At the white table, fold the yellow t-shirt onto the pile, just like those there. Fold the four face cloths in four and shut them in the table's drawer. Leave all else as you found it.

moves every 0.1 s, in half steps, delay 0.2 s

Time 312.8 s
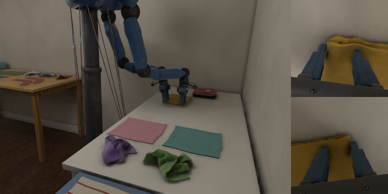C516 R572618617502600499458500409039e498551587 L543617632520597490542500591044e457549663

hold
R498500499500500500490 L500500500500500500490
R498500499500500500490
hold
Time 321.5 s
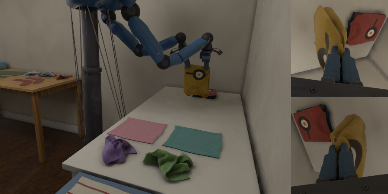C516 R611551620519589542468546417007e530537585 L580550632536587534532454583007e490523644

B502501500
B506503500
B512506500
B518509500
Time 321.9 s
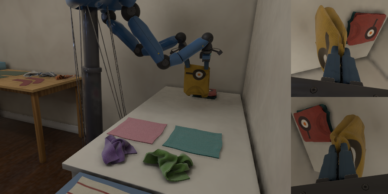C516 R611551620519589542468546417007e531537586 L581550632536587534532454583007e491523645

R504502506499500502500 B523512499
B526514499
B528515500
B530515500
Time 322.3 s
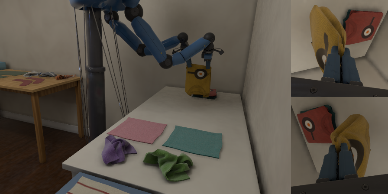C516 R618551629518589542468546417007e537537595 L587550641536587534532454583007e497523654

B532515499
B532516499
B530516500
B528515500
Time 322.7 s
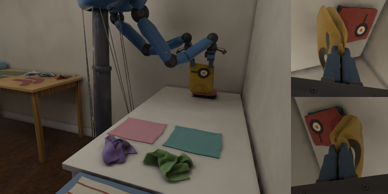C516 R626551640518589542467546417007e544537604 L595550652536587534532454583007e504523663

B526513499
B523511499
B518509500
B513507500
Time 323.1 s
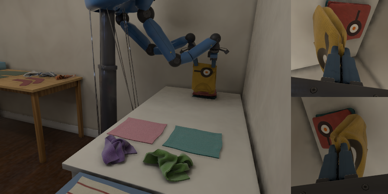C516 R635551653518589542467546417007e554536618 L604550665536587534533455583007e514523677

B508504500
hold
hold
hold
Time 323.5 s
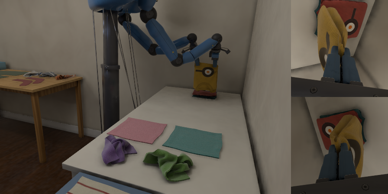C516 R638551656518589542467546417007e557536622 L607550668536587534533455583007e517523681

hold
hold
hold
hold
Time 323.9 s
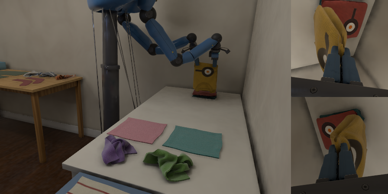C516 R637551655518589542467546417007e557536621 L606550667536587534533454583007e517523680

hold
hold
hold
hold
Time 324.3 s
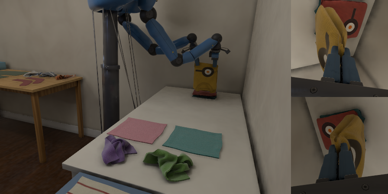C516 R637551656518589542467546417007e557537622 L607550668536587534533454583007e517523681

hold
hold
hold
hold
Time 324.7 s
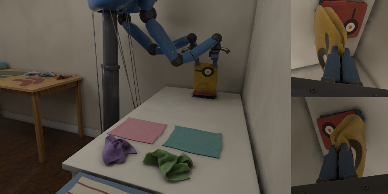C516 R637551656518589542467546417007e557537621 L607550668536587534533454583007e517523681

hold
hold
hold
hold
hold
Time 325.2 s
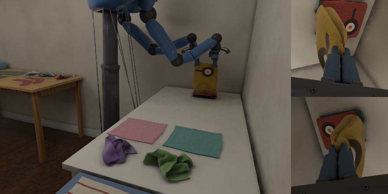C516 R637551656518589542467546417007e557537621 L607550668536587534533454583007e517523681

hold
hold
hold
hold
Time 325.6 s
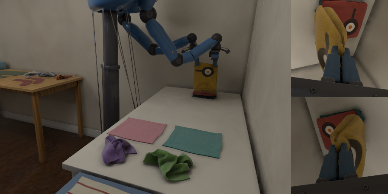C516 R637551656518589542467546417007e557537621 L607550668536587534533454583007e517523681

hold
hold
hold
hold
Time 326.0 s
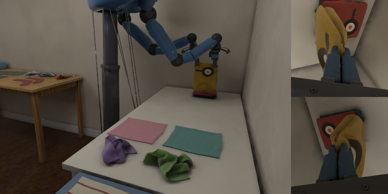C516 R637551656518589542467546417007e557537621 L607550668536587534533454583007e517523681

hold
hold
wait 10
R501518498 L500518496
R503536495501498498500 L501538494501498498500
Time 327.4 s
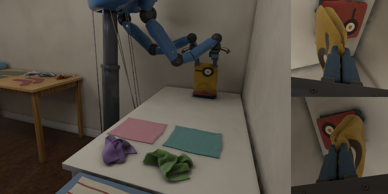C516 R637551656518589542467546417007e557537621 L607550668536587534533454583007e517523681

R500544496 L500546496
R502540501 L502542501
R505526518 L506526516
R511510534 L511510534
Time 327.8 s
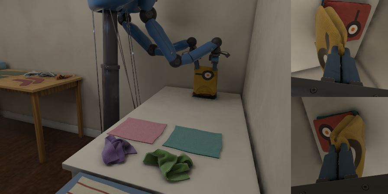C516 R638560655518589542468546417007e554539621 L607559667536587534532454583007e515524681

R514504542 L514504542
R513506543 L514506542
R516514542 L516516542
R516524541 L516526542
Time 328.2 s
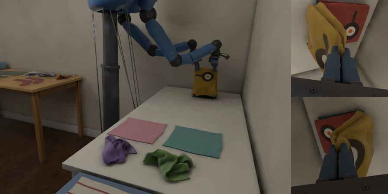C516 R640562663518589542468546417007e556537624 L610561675536587534532454583007e516525685

R514530537 L514530537
R513530535498500499500 L511532534498500499500
R512532532 L510532531
R509532533497498501500 L510532531497500501500
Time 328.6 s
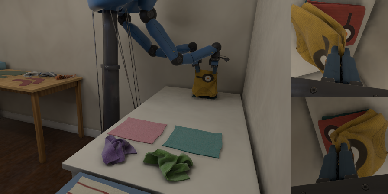C516 R644568672518589542468545417007e558535628 L613568683536587534532454583007e517526689

R512532532 L512532532
R512532532 L512532532497498501500
R510534531497500501500 L512532532
R512532532 L512532532498500499500
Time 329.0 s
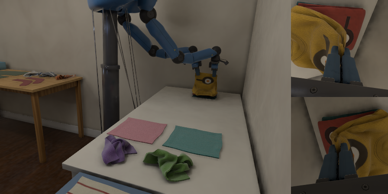C516 R646576679517590541469544416007e560532632 L616576691535588532532456584007e518526693

R512532532498500499500 L510532531497500501500
R512530532498500499500 L510532531497500501500
R511532534497500501500 L512532532
R511530529 L509530528498500499500
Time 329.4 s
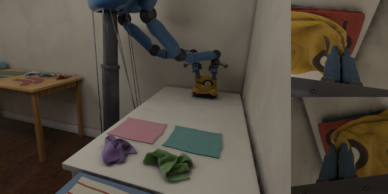C516 R649584687517591539469542415007e564527636 L619583698535589531532458585007e520525696

R508516517 L505516518
L502504505
R498498499 L500498500500500500500
hold
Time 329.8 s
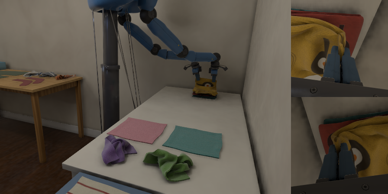C516 R651588691516591538468541415007e568522639 L620588702535589530532459586007e522523698

hold
hold
R501500503
R501498503
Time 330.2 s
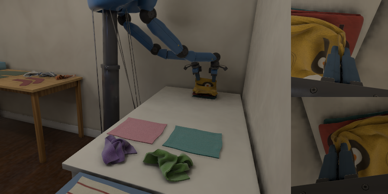C516 R650588691516591538468541415007e567523639 L620587702535589530532459586007e522523698

hold
hold
hold
L498498499
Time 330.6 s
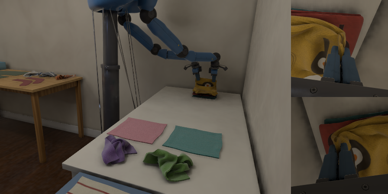C516 R651588691516591538468541415007e568522640 L620587702535589530532459586007e522523698

R500498500e500506500 Le500508500
Re500516500 L500498500e500516500
Re498524499 Le497524501
Re498530499 Le497530501
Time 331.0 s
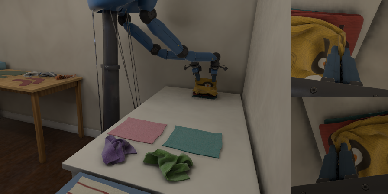C516 R651588691516591538468541415007e567524639 L620587702535589530532459586007e521525698

Re498534499 Le497534501
Re500538500 Le500538500
Re500540500 Le500540500
Re502538501 Le500540500
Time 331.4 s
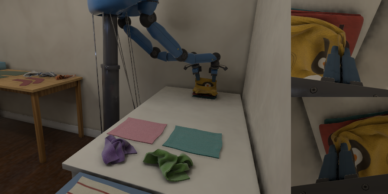C516 R651588691516591538468541415007e567531639 L620587702535589530532459586007e521532698

Re502536501 Le503536499
Re504534502 Le503534499
Re504534502 Le504534500
Re504532502 Le504532500
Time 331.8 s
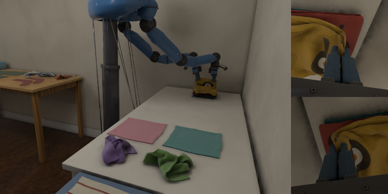C516 R651588691516591538468541415007e567540639 L620587702535589530532459586007e521541698

Re504526502 Le504526500
Re504518502 L500500500e504520500
R500500500e504514502 Le503514499
Re502508501
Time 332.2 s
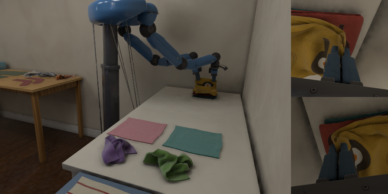C516 R651588691516591538468541415007e568546640 L620587702535589530532459586007e522547698

hold
hold
hold
B501500500
R499500497 L496500498 B501501500
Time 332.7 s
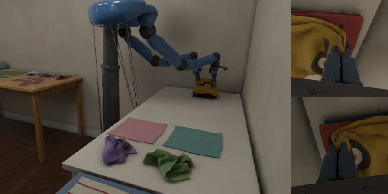C516 R651588691516591538468541415007e568547640 L620587702535589530532459586007e522548698

R498500495 L495500496 B502502500
R496500494 L496500494 B503503500
R495500491 L495500491 B504503500
R494500489 L495500487 B505504500
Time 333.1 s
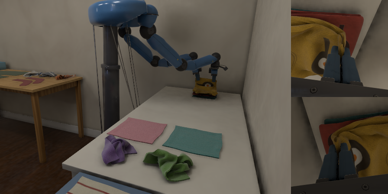C516 R651588691516591538468541415007e568548640 L620587702535589530532459586007e522548699

R493500486 L496500485 B506505500
R494500484 L494500484 B507506500
R493500481 L491500482 B507507500
R492500479 L490498480 B508508500
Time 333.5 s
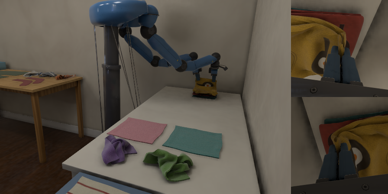C516 R651588691516591538468541415007e568550641 L620587702535589530532459586007e523549700

R490500478 L490498478 B509509500
R489498477 L491500476 B510509500
R489500475 L489500475 B511509501
R490500473 L488500473 B511509501
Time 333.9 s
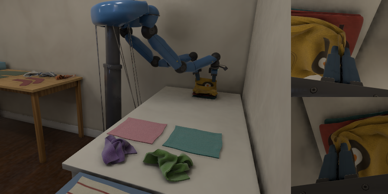C516 R651588691516591538468541415007e568552643 L620587702535589530532459586007e523549703

R491500472 L489500471 B511510500
R487500470 L488500473 B512511500
R487498470 L487498472 B512511500
R489500471 L487500472 B512511500
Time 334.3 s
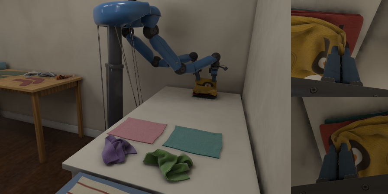C516 R651588691516591538468541415007e567556647 L620587702535589530531459586007e524550707

R489500471 L487500470 B512511500
R487500470 L488500468 B512511500
R487500470 L489500471 B512510500
R488500473 L489498471 B512510500
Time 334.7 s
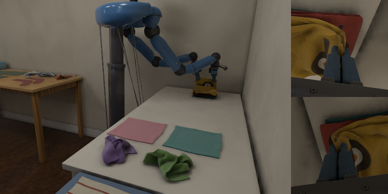C516 R651588692516591538468541415007e567559651 L620587702535589530531459586007e526550711

R488500473 L489498471 B511510500
R488500473 L490500473 B511510500
R489498475 L488498474 B510510501
R491498476 L489498477 B510509501
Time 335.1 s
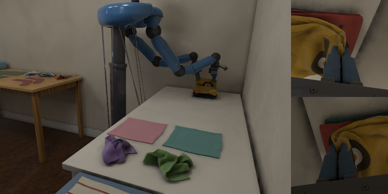C516 R651588692516591538469541415007e568561654 L620588702535589530532459586007e527550714

R491500476 L490500478 B509508500
R492500479 L492500479 B509507500
R493500481 L494498480 B508507500
R493498481 L492498483 B507506500
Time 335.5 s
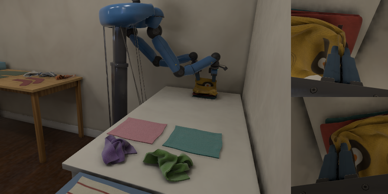C516 R651588692516591538469541415007e568563657 L620587703535589530531459586007e528550717

R493498486 L493500486 B506506500
R494498489 L492500488 B505505500
R495500491 L494498489 B504504500
R497500492 L497500492 B503502500
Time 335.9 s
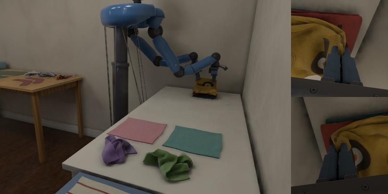C516 R651588692516591538469541415007e568564659 L621587703535589530531459586007e529550719

L498500495
R499498497 B500501500
hold
hold
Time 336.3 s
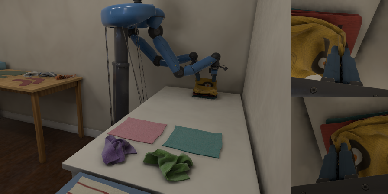C516 R651588692516591538469541415007e568564660 L620588703535589530531459586007e529550720

hold
hold
hold
R501500498
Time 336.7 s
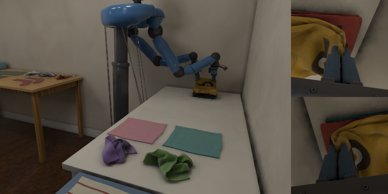C516 R651588692516591538469541415007e568564660 L620587703535589530531459586007e529550720

hold
hold
R504510515496500500500 L504510515495500502500
R511522529492500503500 L511520529492500503500
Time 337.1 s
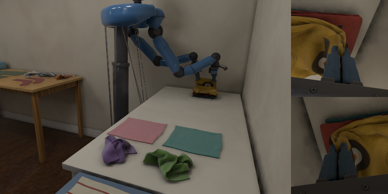C516 R651588692516591538469541415007e568564660 L620587703535589530531459586007e529550720

R513526535489500504500 L515526535491500505500
R514524533489500504500 L515526535489500504500
R514524533489500504500 L514522533490500502500
R512524532490500502500 L512522532489500504500
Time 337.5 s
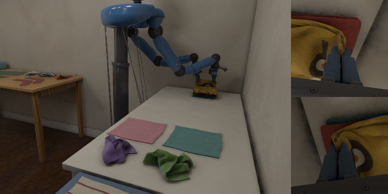C516 R654593699513594531468534412007e571561664 L623593710532592523532466588007e531551725

R510520527490500502500 L510522527489500504500
R509520524488500503500 L509520524489500504500
R509520524487500505500 L507520523489500504500
R507520523489500506500 L508518521487500505500
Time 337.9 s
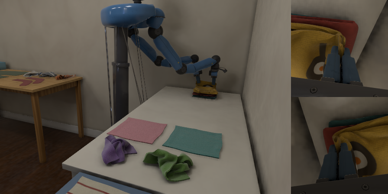C516 R656598705511597523467526409007e575558670 L625598716529594516533474591007e532551730

R508518521489500504500 L508520521487500505500
R508518521488500503500 L508520521488498503500
R508518517488500503500 L505518518489500504500
R505516513490500502500 L504514515489500504500
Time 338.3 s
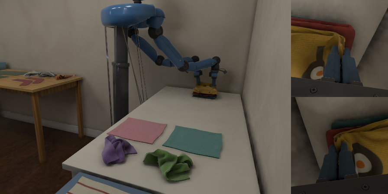C516 R658603710507599514466515407007e579552675 L627603721526596507534484593007e534550734

R503514512489500504500 L503514512489500504500
R504514511489500504500 L504514511489500504500
R503508508 L502508505
R501504503
